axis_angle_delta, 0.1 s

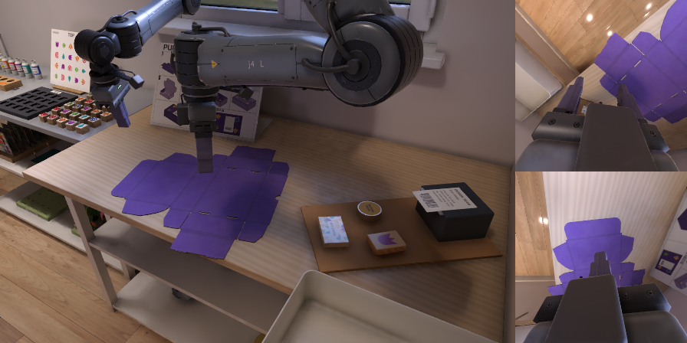R 181 -193 187, -12 -12 -99, -63 -76 17, 0. L 95 159 224, 11 13 -98, -34 -93 -16, 64. Base. Camera 316 777 619, -40 -73 -55, -86 50 -3

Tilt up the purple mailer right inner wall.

right position: 0.0 0.0 0.0; rotation: -0.99 -0.07 0.13 0.1; gripper: 0.1
left position: 0.0 0.0 0.0; rotation: -0.86 0.48 0.15 0.1
base: -1.6 2.0 -7.1
